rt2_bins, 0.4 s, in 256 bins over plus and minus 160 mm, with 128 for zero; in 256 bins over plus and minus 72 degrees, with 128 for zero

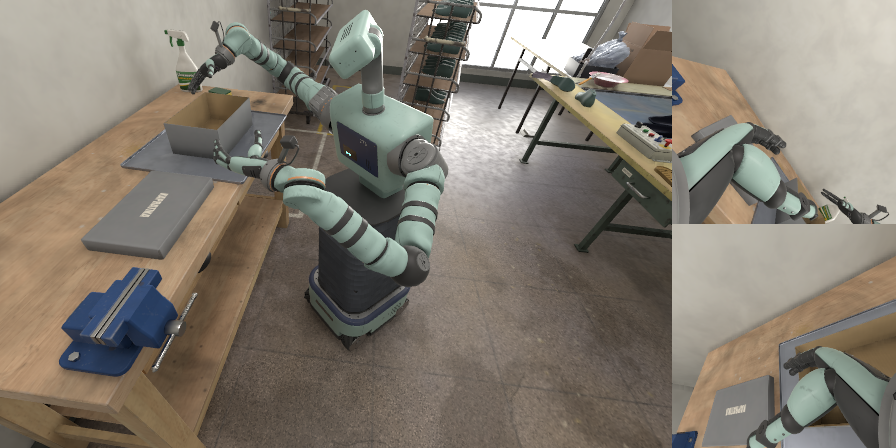R 449 -412 1140, 65 70 -31, 47 -69 -55, 81, tips 13 -9 103, 18 88 104, 3 89 105. L 537 44 1168, -32 -93 20, -91 36 22, 73, tips 13 3 105, 18 -82 106, 3 -82 105. Camera 770 635 1490, -50 -55 -67, -78 62 7

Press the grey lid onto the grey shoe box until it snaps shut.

0 155 133 153 187 126 125 0 128 128 128 128 128 128 128 128 128 153 138 139 81 169 108 25 128 128 128 128 129 128 128 128 128
